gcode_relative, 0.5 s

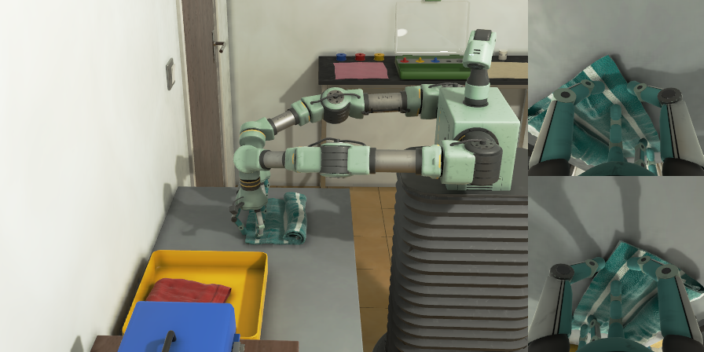R 657 -100 819, -3 0 -100, -100 0 3, 38, tips 0 -27 146, 23 14 146, -24 14 146. L 653 71 818, -3 0 -100, 100 1 -3, 38, tips 0 27 147, 23 -14 147, -23 -14 146. Base. Camera 445 1838 1891, 9 -89 -45, -100 -8 -2

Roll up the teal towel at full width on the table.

T1 G91 G1 X0.0 Y0.1 Z-1.9 A0.0 B0.0 C0.0 S37.3
T1 M100 (thumb) 0.0 2.6 0.0
T1 M100 (index) -1.0 -1.6 0.0
T1 M100 (middle) 2.2 -0.7 0.3
T2 G91 G1 X-0.5 Y0.1 Z-1.1 A0.0 B0.0 C0.0 S37.6
T2 M100 (thumb) 0.0 -2.2 -0.2
T2 M100 (index) -2.1 1.2 -0.1
T2 M100 (middle) 1.4 1.5 0.6
